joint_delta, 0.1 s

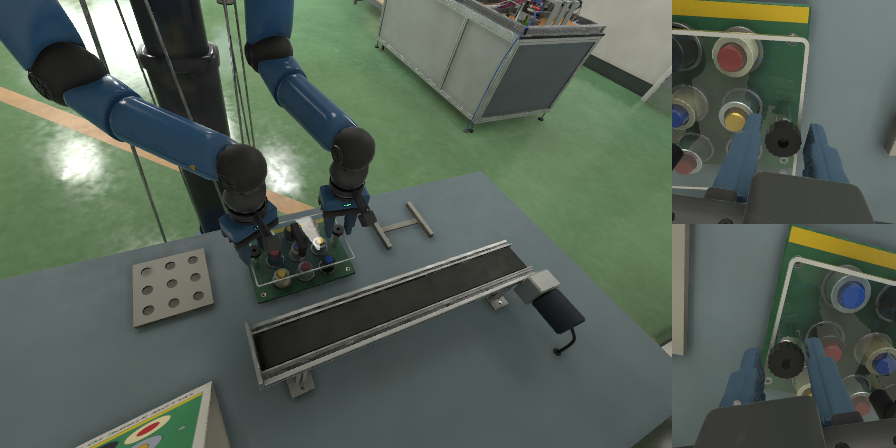R joints -50 11 77 0 -88 -161, 350 109 74, -1 0 -100, -52 85 0, 36. L joints 19 -15 105 0 -90 161, 323 300 74, 0 0 -100, 0 100 0, 36. Torso joints 831. Base. Camera 729 117 614, -59 26 -76, 27 96 12

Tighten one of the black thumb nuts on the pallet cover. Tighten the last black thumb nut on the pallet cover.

R500500498500501467500 L500500501500499533500 B500500500
